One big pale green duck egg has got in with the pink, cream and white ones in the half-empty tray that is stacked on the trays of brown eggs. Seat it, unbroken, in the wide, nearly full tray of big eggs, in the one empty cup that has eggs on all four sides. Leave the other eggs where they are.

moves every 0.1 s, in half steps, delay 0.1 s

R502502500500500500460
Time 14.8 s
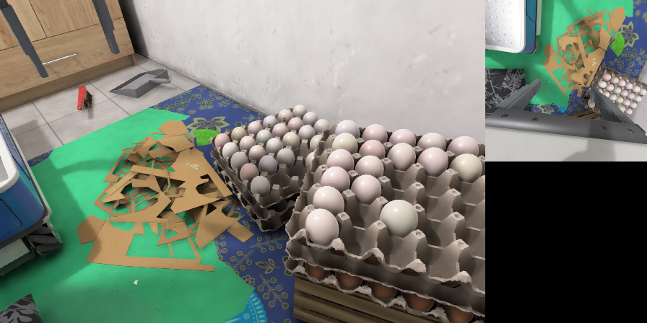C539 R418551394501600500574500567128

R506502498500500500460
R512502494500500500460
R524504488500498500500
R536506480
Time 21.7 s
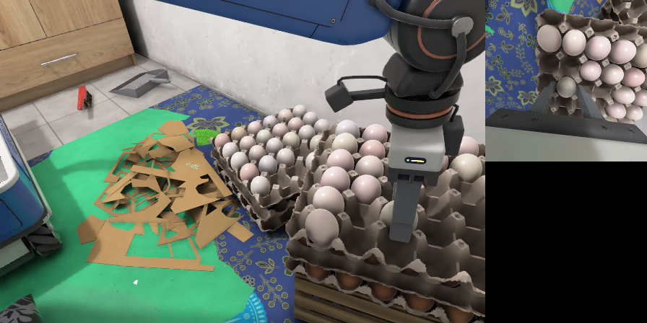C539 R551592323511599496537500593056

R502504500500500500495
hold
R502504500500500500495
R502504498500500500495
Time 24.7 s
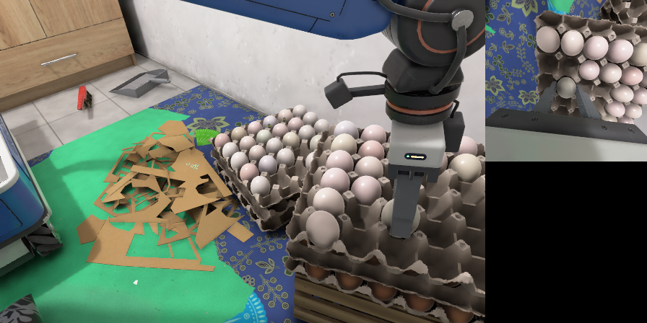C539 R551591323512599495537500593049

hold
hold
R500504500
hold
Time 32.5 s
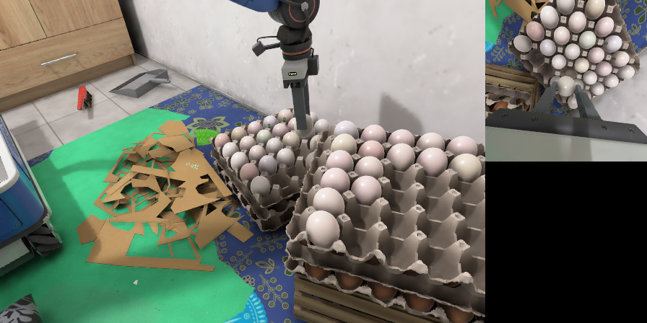C539 R530610419512599497528500596047

R502516504
R502530504
R502540506
R502554506
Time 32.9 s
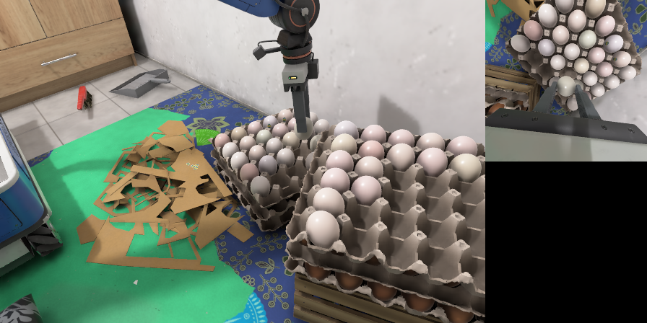C539 R531613419512599497528500596047

R502562506
R502566504500498500500
R502558502
R500546500
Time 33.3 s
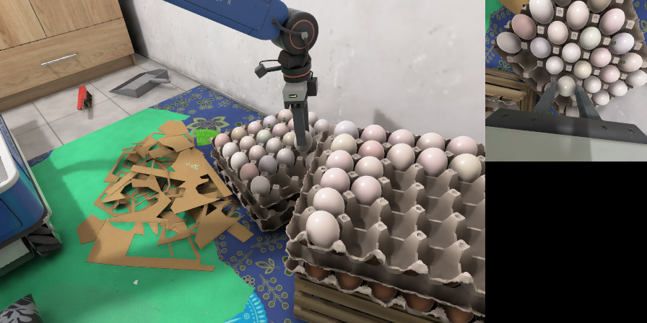C539 R531625420511599497528500596047

R502534500
R502524500
R500518500
R500512500
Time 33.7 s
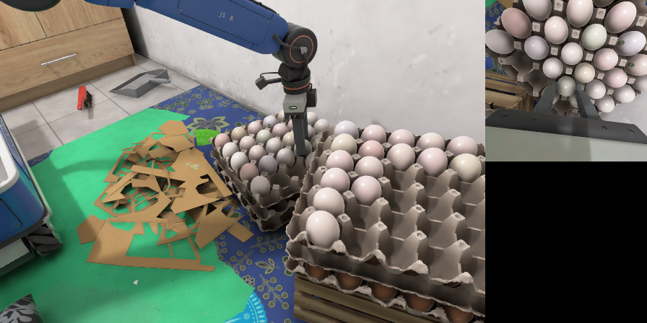C539 R531631420512599497528500596047

R500512500
hold
hold
hold
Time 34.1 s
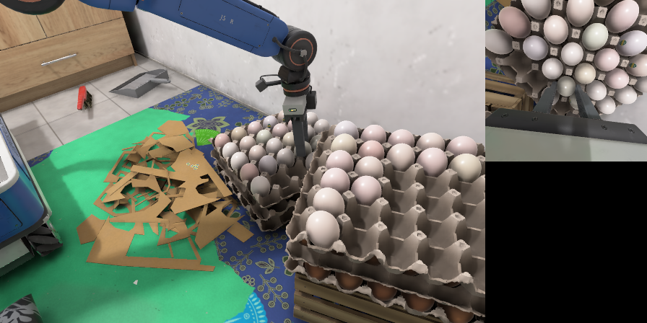C539 R531633420512599497528500596047

R500504500500500500510
hold
hold
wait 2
R502504500
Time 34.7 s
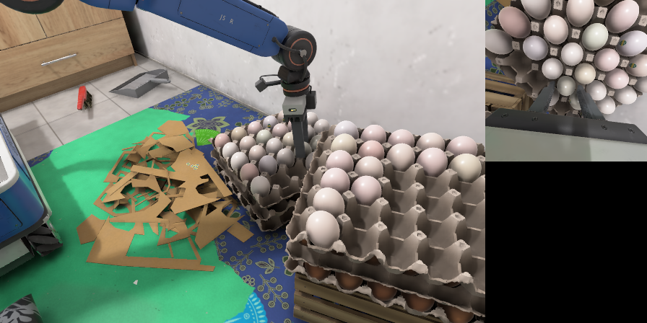C539 R531633420512599497528500596057

hold
hold
R502498500
R500490500
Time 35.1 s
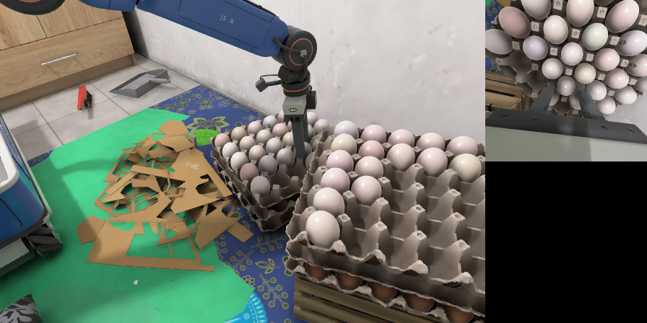C539 R531633420512599497528500596057

R500476500
R500464502
R500446502
R498436502
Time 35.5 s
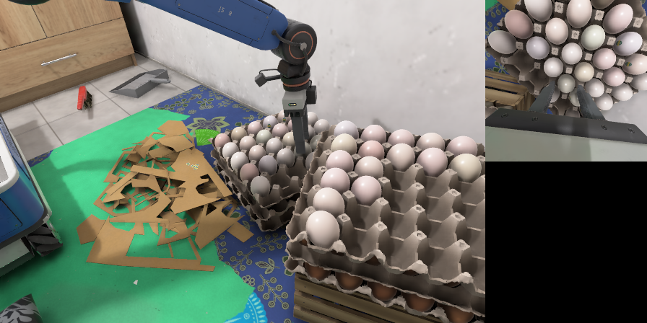C539 R531628420512599497528500596057

R498428500
R496432502
R496440502
R496452502
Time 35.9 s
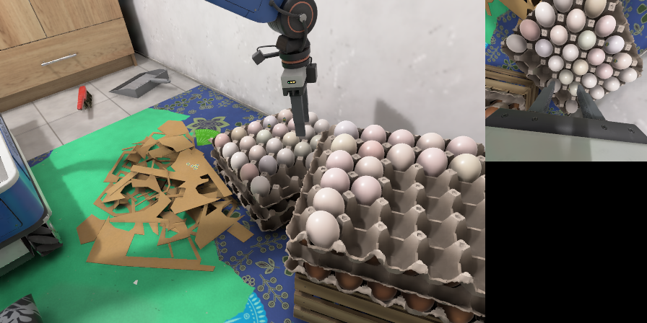C539 R530613421512599497528500596057

R498470500
R500482500
hold
R500502500
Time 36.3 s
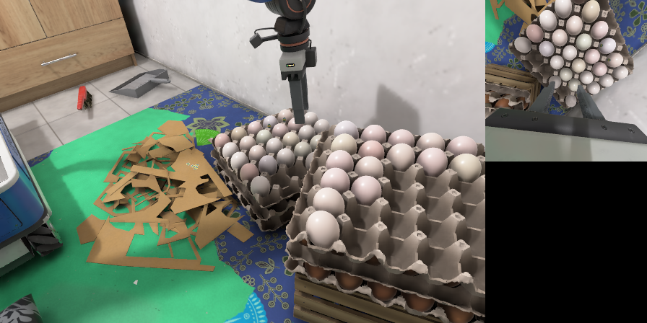C539 R529605421512599497528500596057

R500504500
hold
hold
hold
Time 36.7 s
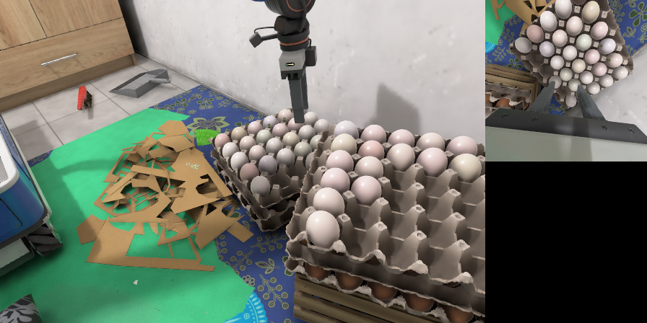C539 R529605421512599497528500596057

hold
hold
hold
hold
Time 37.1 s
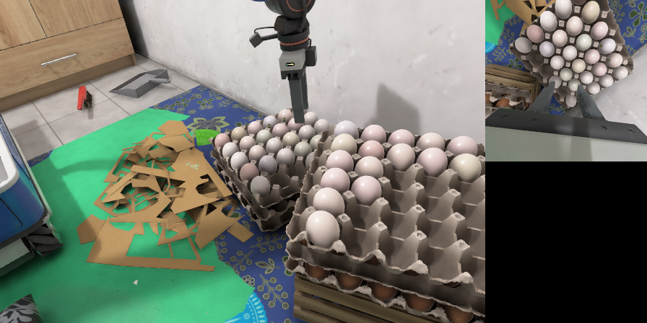C539 R529605421512599497528500596057

done
